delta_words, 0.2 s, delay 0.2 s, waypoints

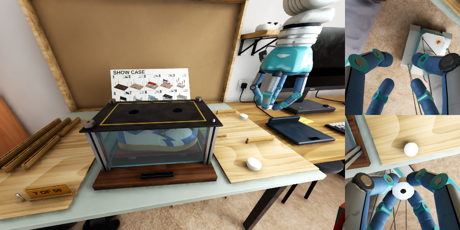R 246 117 276, 0 100 0, 64 0 -77, 18, tips 0 -15 123, 16 0 123, 0 17 123, -16 0 122. L -435 37 -23, 0 100 1, 1 -1 100, 34, tips 0 24 123, 24 0 123, 0 -24 123, -23 0 123. Base. Head -32 29. Camera 349, 0 48 88, 100 0 0

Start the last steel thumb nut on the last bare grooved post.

R left 100 ccw 30 close 15t500514493i479500488m500478488r519500489 L right 0 tipaway 0 open 1t500500500i500500500m500500500r500500500 B499500500 E505500
